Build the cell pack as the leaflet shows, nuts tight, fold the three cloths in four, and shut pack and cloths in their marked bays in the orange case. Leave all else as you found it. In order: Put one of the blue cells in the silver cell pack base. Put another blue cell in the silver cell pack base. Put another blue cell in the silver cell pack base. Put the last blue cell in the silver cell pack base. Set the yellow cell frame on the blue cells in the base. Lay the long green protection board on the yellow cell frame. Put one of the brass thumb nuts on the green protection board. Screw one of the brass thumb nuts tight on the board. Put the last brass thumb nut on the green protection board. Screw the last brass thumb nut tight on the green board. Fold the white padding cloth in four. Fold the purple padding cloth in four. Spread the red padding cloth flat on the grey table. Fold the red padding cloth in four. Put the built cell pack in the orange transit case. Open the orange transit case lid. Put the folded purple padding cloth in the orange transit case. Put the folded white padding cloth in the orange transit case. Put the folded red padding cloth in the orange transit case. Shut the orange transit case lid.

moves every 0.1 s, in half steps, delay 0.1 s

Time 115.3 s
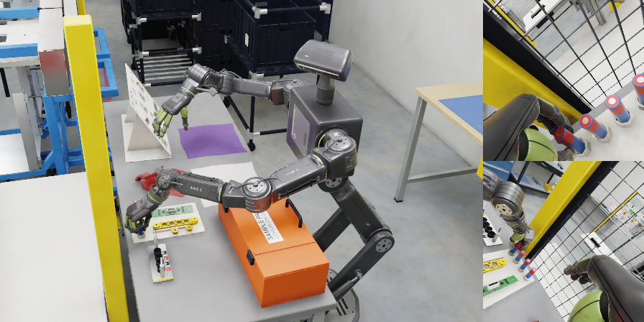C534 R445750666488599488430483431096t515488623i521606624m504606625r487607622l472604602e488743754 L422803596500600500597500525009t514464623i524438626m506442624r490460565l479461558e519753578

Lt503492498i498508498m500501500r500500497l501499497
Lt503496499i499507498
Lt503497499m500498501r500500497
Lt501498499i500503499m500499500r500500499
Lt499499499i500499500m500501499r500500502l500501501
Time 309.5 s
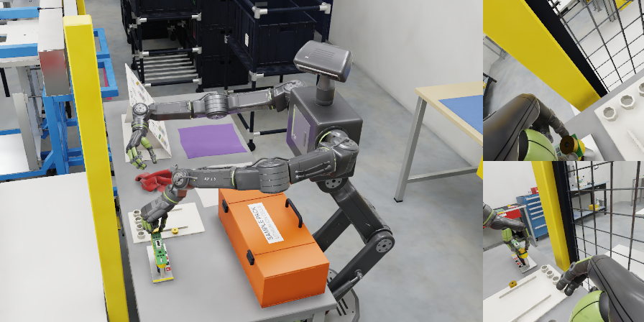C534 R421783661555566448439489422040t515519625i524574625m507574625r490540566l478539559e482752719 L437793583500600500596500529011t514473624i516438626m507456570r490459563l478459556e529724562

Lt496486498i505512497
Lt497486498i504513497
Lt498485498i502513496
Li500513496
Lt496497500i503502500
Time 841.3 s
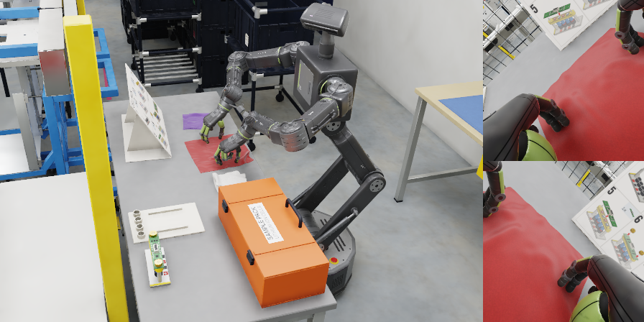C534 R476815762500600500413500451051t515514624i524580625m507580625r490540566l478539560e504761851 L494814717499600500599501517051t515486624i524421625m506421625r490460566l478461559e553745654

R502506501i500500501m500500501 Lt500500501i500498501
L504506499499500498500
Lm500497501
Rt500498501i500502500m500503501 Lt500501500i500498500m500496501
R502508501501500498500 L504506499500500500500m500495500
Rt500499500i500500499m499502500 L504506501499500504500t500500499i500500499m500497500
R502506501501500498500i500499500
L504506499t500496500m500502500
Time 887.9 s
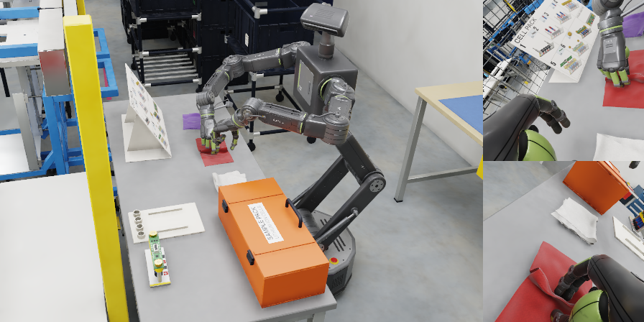C534 R478815738500600499523499403018t515531623i523564624m507566624r491540565l479539558e497757830 L492770680496600502586504450044t515483624i524423625m506424625r490460566l478461559e584728640

Rt500498501i500502501m500501501
R502510506t501506499i500498500m500498499r500500499l500500499
Rt501510497i499496499m499495498r499500497l501500497
Rt501515496i499493498m499493498
R502508506t501513496i499493498m500494498r500500497l501500497
Rt501511496i499494498m500495498r500500497
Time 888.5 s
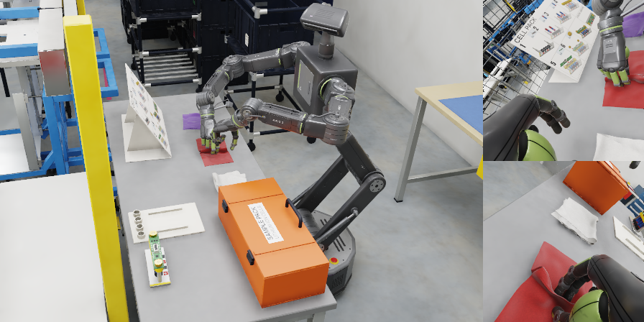C534 R478815738500600499523499403008t516539622i523562624m506561623r490541564l479539557e497757830 L492770680496600502586504450044t515483624i524423625m506424625r490460566l478461559e584728640

Ri500496499l500500498
R502508506t500503499i500498500m500498500r500500497l500500498
Rt500501500i500499500m500499500l500501498
Rt500498501i500500501m500500501r500501497l500501498
Rt500497502i500501501m500501501l500501498
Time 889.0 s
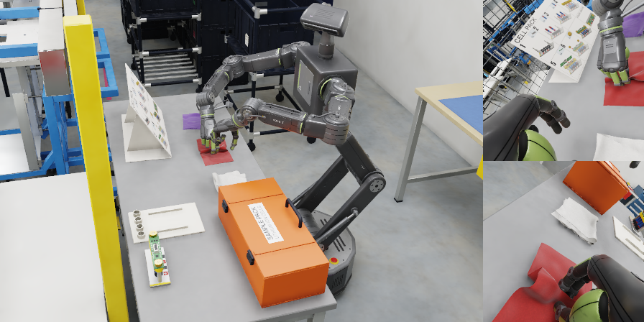C534 R478815738500600499523499403001t516543621i523559623m506559623r490540559l479540554e498757830 L492770680496600502586504450044t515483624i524423625m506424625r490460566l478461559e584728640

R502510506t499496502r500500499l500500499
Rt499494502i501502501m500502501r500500502l500500502
Rt499491503i501503502m500502502r500499508l500498507
Rt499489503
R502510508t500498501i500503501m500501501
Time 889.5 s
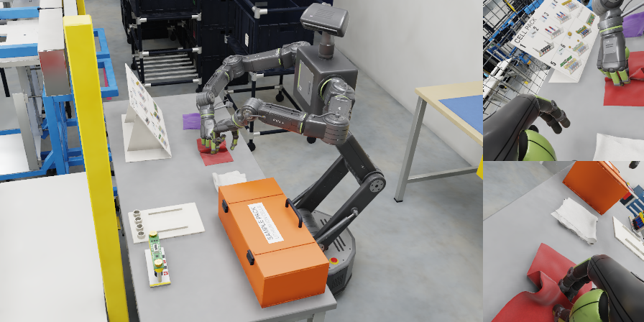C534 R478815738500600499523499403006t515538623i523559624m506560624r490540563l478539557e498757830 L492770680496600502586504450044t515483624i524423625m506424625r490460566l478461559e584728640

R502510508t501508498i500498499m500496499r500501499l501501500
R502510506t502515495i499495498m500493497r500500497l501501497
Rt502516494i499493498m500492497
Rt501514494i499493498r500500497
Rm499493497r500500497l500500498
Rt502514494l501501498
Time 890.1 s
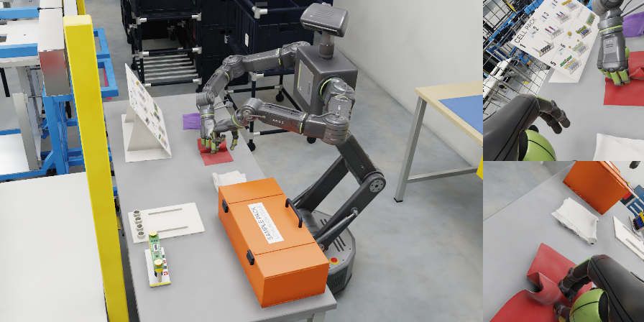C534 R478815738500600499523499403000t516542622i523558624m506557624r490540562l479539556e497757830 L492770680496600502586504450044t515483624i524423625m506424625r490460566l478461559e584728640

Rr500500497l501501498
Rt502515494l500501498
Rr500501497l500500498
R502510506l500500498
Ri499493498m500493497l500501498
Rr499501499
hold
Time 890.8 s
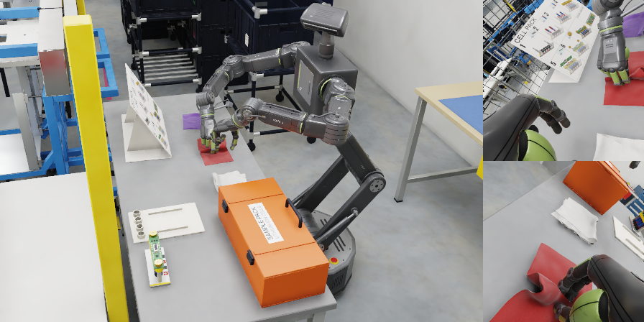C534 R478815738500600499523499403000t516542622i523558624m506557624r491541557l479541551e498757830 L492770680496600502586504450044t515483624i524423625m506424625r490460566l478461559e584728640

R502508506r499501499
Rr500501499
R502510506
hold
hold
Rr500501500
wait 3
R501500504
R502502506
R502496506
R502486506m500493497
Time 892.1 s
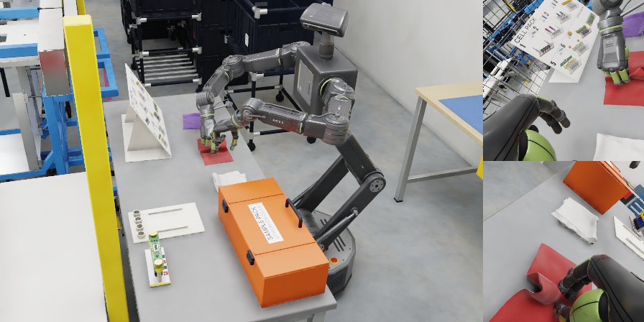C534 R478815738500600499523499403000t516542622i523558624m506557624r490543556l478542551e497757830 L492770680496600502586504450044t515483624i524423625m506424625r490460566l478461559e584728640

R503478503
R502474501501500502500i499492497m500493497
R501474502
R501478502
R501484502
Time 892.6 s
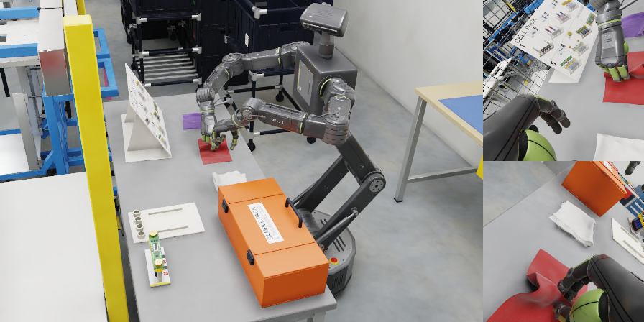C534 R478810738499600500523500403000t516542622i523558624m506557624r490543556l478542551e497755831 L492770680496600502586504450044t515483624i524423625m506424625r490460566l478461559e584728640

R501490502
R501494504
hold
hold
R502498501
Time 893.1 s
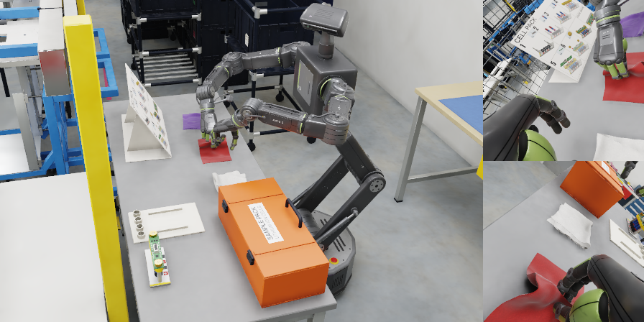C534 R478808738500600500523500403000t516542622i523558624m506557624r490543556l478542551e497754831 L492770680496600502586504450044t515483624i524423625m506424625r490460566l478461559e584728640

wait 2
R502494501
R502488501
R502480499
R501472498
R503466495502498499500
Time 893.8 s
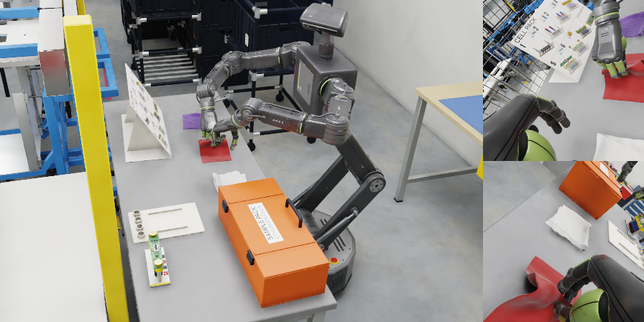C534 R478805738500600500523500403000t516542622i523558624m506557624r490543556l478542551e497753831 L492770680496600502586504450044t515483624i524423625m506424625r490460566l478461559e584728640

R505464494
R506464492500500500500
R505464490t501516494m499493497e495476491
R507466488
R506468484
